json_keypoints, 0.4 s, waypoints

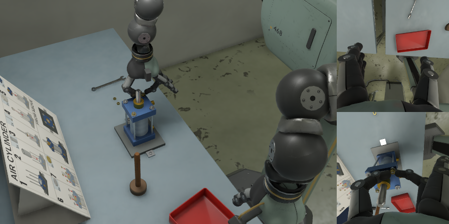R 489 -195 157, 0 0 -100, -99 14 0, 7, tips 0 -13 129, 23 97 134, 0 12 131, -23 98 133. L 536 401 340, 0 0 -100, 0 -100 0, 126, tips 0 76 145, 23 -74 147, 0 -74 147, -23 -74 147. Base. Camera 866 606 996, -35 -60 -72, -88 47 4
{"right": {"points": [489.4, -194.7, 276.6, 502.9, -196.4, 156.6, 475.7, -192.6, 156.6], "thumb": [0.0, -13.3, 128.7], "index": [23.0, 97.3, 133.9], "middle": [0.0, 11.8, 130.7], "ring": [-23.0, 97.6, 133.3]}, "left": {"points": [536.7, 401.4, 460.1, 536.4, 328.2, 340.2, 536.5, 474.3, 340.0], "thumb": [0.0, 75.7, 144.9], "index": [23.0, -74.1, 146.5], "middle": [0.0, -74.1, 146.5], "ring": [-23.0, -74.1, 146.5]}, "base": [0.0, 0.0, 0.000]}

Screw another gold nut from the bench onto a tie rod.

{"right": {"points": [489.4, -194.6, 276.6, 499.2, -195.9, 156.6, 479.4, -193.0, 156.6], "thumb": [0.0, -8.3, 128.7], "index": [23.0, 102.7, 129.5], "middle": [0.0, 6.7, 130.7], "ring": [-23.0, 102.5, 129.5]}, "left": {"points": [536.7, 401.4, 460.1, 536.4, 328.0, 340.2, 536.5, 474.1, 339.9]}, "base": [0.0, 0.1, 0.000]}
